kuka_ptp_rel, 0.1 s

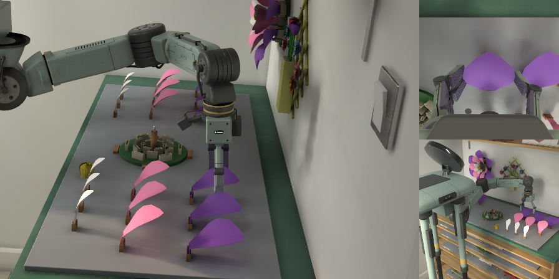R joints -20 105 84 87 -100 -96 -68, 744 -236 76, 8 0 -100, -1 -100 0, 93. Torso joints 575. Base. Camera 668 -1512 695, 4 92 -39, 100 -1 8

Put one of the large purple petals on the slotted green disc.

PTP_REL {A1 0.10, A2 1.21, A3 0.02, A4 -0.71, A5 -1.15, A6 -0.18, A7 0.44}
GRIP(93.4)
